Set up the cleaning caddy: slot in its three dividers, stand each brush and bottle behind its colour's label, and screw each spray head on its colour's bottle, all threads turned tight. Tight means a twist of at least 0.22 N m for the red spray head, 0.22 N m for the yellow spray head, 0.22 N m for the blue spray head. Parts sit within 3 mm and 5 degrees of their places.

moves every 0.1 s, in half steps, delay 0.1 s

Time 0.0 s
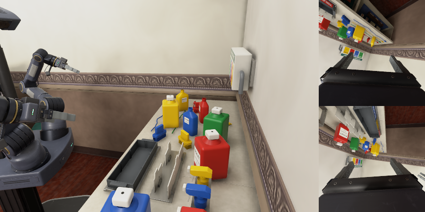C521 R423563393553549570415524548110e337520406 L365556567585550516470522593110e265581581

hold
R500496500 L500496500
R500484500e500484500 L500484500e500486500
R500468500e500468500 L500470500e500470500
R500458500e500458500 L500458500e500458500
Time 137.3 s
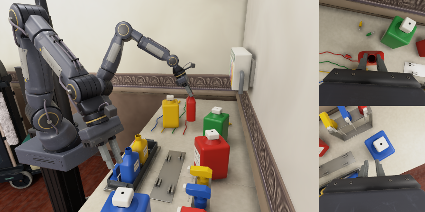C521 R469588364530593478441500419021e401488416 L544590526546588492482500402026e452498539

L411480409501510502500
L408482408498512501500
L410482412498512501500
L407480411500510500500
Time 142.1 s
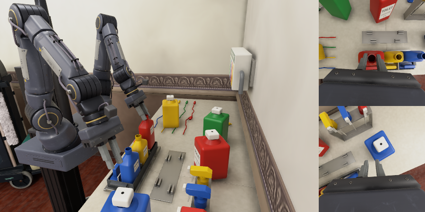C521 R469589364530593478441500419021e401488416 L483597463544588482463500407026e433488522

L497508503
L497510503
L499510503
L500510500
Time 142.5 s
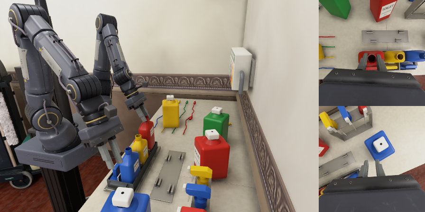C521 R469588364530593478441500419021e401488416 L483599464544588482463500407026e434488520

L498508501
L498508501
L498510501
L499510503e498500482
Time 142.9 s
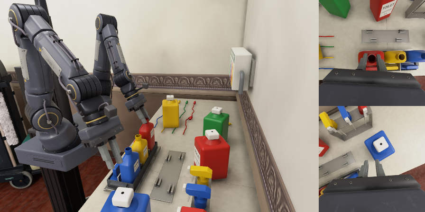C521 R469588364530593478441500419021e401488416 L483602463544588482463499407026e434489517

L497508503
L496510501
L498510501
L498508501
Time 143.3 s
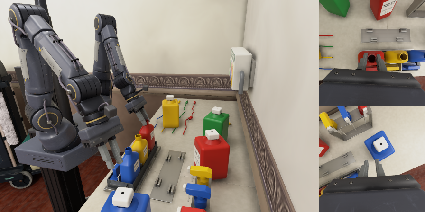C521 R469588364530593478441500419021e401487416 L483604463544588482463499407026e434489513

L499510503
L499510503
L498508501
L498508501
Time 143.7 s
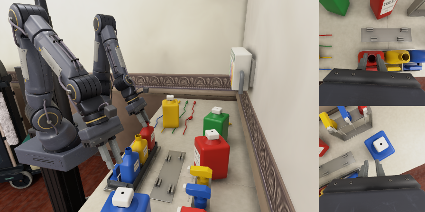C521 R469589364530593478441500419021e401487416 L483606463544588482463499407026e434489510

L498510501
L498510501
L499508503
L499506503
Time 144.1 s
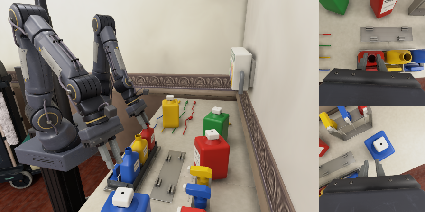C521 R469589364530593478441500419021e401487416 L483609463544588482463499407026e434490506

L498506501
L498506501
hold
L499498503
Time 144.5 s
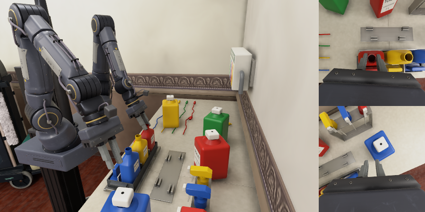C521 R469588364530593478441500419021e401487416 L483610463544588482463499407026e434490504

hold
hold
hold
hold
hold
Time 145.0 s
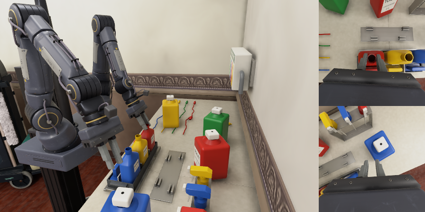C521 R469589364530593478441500419021e401487416 L483610463544588482463499407026e434490504

R513500500 L498500501500500500517
R530500495500498500535
R560502489499494498500
R584506486499488496500
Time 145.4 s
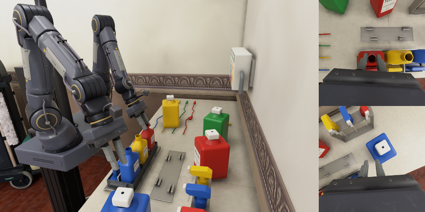C521 R472589363530593478442500419021e405488415 L483610463544588482463499407026e434490504

R606510482497482497500
R618512480496476495500 L499496503
R625512480497470492500 L499486503
R621508481497468491500 L498472501
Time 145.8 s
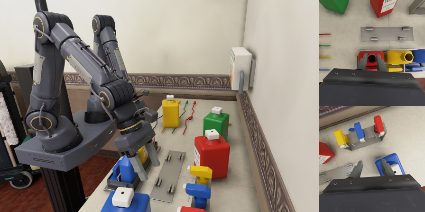C521 R497592358536592481454500411056e421495410 L483609464544588482463500407027e434490505

R621504481497472491500e574554464 L498446501500498500500
R613504482497478492500e573560473 L499424503500494500500
R593506487498486494500 L500404506501488502500
R564508489499492496500 L500392506501482504500
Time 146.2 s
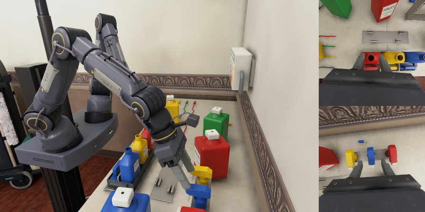C521 R523594354543589487472500404056e437506402 L483596464544588484466500406043e433488519

R537508495 L503386509502476506500
R515508499499498498500 L507390514503470508500
R504504500 L512408521503468508500
R500502500 L520426527503470508500
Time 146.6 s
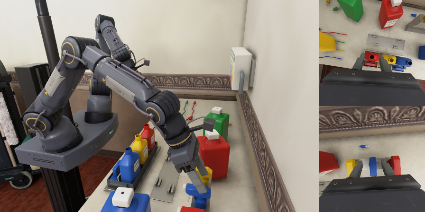C521 R530596353544589488474500403056e444513400 L485573466542590493485500401043e428488533

L531466538502476506500
L537502548501480504500
L541534564501482502500
L546554579501484502500
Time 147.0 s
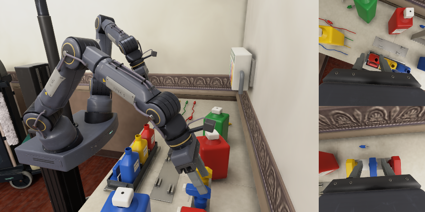C521 R530596353544589488474500403056e444513400 L492568475538592501502500400043e427488536

L545556594499488503500
L543546604
L540532609
L538522614
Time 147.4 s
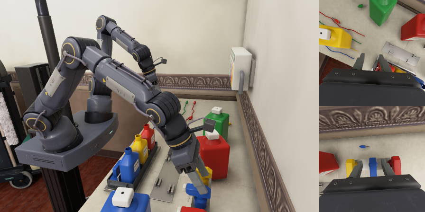C521 R530596353544589488474500403056e444513400 L502579496537593503509500400043e428489539

L539516616
L540516615
L537518599
L532522582
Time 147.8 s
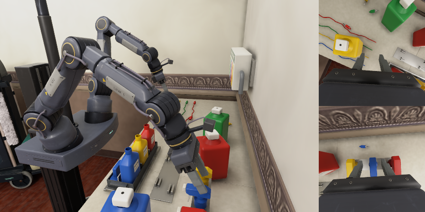C521 R530596353544589488474500403056e444513400 L511583520537593503509500400043e426490545

L521524552
L509520524
L502510510
L499502503
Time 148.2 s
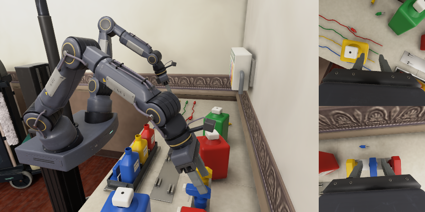C521 R530596353544589488474500403056e444513400 L515588530537593503509500400043e429490543

hold
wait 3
R497500499 L497498497
R497500497
hold
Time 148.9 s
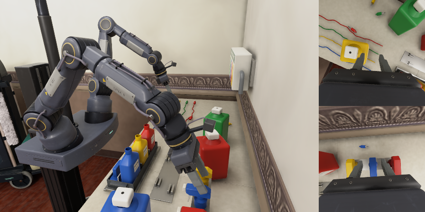C521 R530596353544589488474500403056e444513400 L515588530537593503509500400043e429490543

hold
hold
R496506500
R493514498500502500500
R493526498
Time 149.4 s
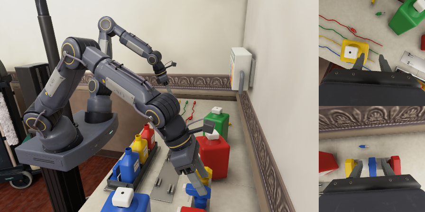C521 R530597352544589488474500403056e444513399 L515588530537593503509500400043e429490543

R496532500
R496530501
R498522501500502500460
R496512501500502500460
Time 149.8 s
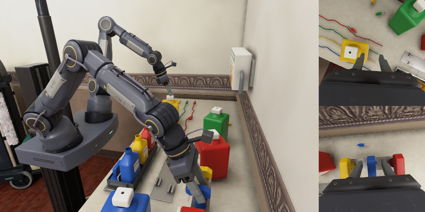C521 R529604352544589488473500404056e445515398 L515588529537593503509500400043e429490543

R498502501500500500460
R498496501499500498460
R497498499500500500461
hold
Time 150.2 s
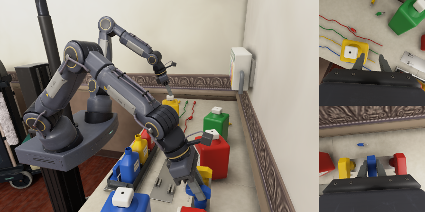C521 R529605352544589487473500404024e445516398 L515588529537593503509500400043e429490543

R498496501
R498484501
R498468501
R498440501
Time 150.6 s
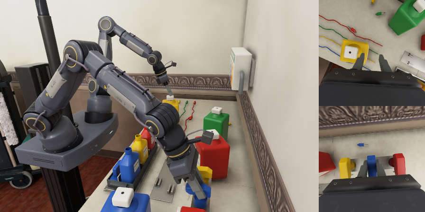C521 R529603352544589487473500404023e445515398 L515588529537593503509500400043e429490543

R498416501
R498402501
R497400499
R498400501
